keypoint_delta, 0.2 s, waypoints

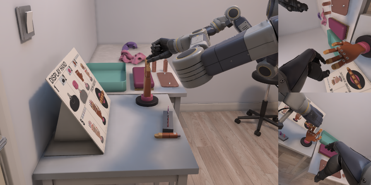R 271 272 1159, -20 98 1, -98 -20 8, 96, tips 15 -12 123, 21 106 124, 4 106 125, -13 107 122, -28 104 102. L 47 273 1038, -89 46 -5, 7 3 -100, 13, tips 15 -28 124, 14 -67 126, 6 -44 74, -10 -40 66, -22 -39 60. Base. Camera 494, 0 38 92, 100 0 0

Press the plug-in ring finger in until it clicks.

R499500501500501500500501500 L499516498503502503504504494t500499500i501503499m500499500r500501500l500500499 B500500500
